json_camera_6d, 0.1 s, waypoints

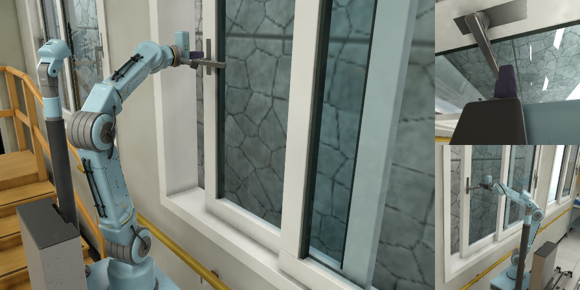R -60 -309 1250, 79 -20 59, 0 -95 -32, 0. Base. Camera 1745, 0 -95 -32
{"arm": {"position": [-0.060, -0.309, 1.250], "rotation": [-0.619, -0.250, 0.744, -0.002, -0.947, -0.320], "gripper": 0.000}, "base": [0.000, 0.000, 0.000]}

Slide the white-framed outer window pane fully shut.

{"arm": {"position": [-0.029, -0.317, 1.271], "rotation": [-0.618, -0.253, 0.744, -0.002, -0.946, -0.323], "gripper": 0.000}, "base": [0.000, 0.000, 0.000]}
